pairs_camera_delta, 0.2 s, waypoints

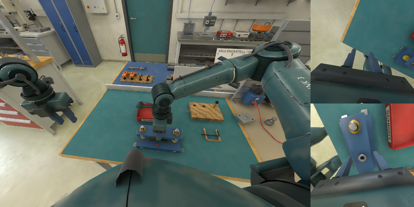R 19 121 470, -1 70 71, 11 -70 70, 65. L -351 66 412, 0 70 71, 98 -13 12, 38. Base. Head -10 45. Camera 519, 0 -71 -71

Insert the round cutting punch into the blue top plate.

R: position x=+65 y=-58 z=-5 rotation rx=+0.1 ry=+0.0 rz=+0.0 grip=-31 | L: position x=+1 y=+0 z=+0 rotation rx=-0.2 ry=+0.0 rz=-0.4 | base forward=+0 left=+0 turn_left=+0.0
